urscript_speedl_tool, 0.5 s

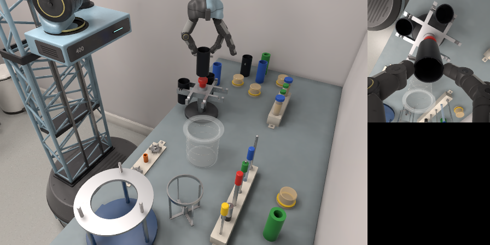R 69 449 929, 1 100 1, 100 -1 8, 41, tips 0 -33 176, 30 98 175, 0 31 178, -30 99 175. Base. Camera 746, 0 65 76, 100 0 0

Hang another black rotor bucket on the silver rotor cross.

speedl(in_tool([-0.111, -0.044, 0.096, -0.01, 0.00, 0.29]), a=5)
rq_move(211)
set_thumb([0.000, 0.000, 0.000])
set_index([0.000, 0.000, 0.000])
set_middle([0.000, 0.000, 0.000])
set_ring([0.000, 0.000, 0.000])
set_base([0.000, 0.000, 0.000])
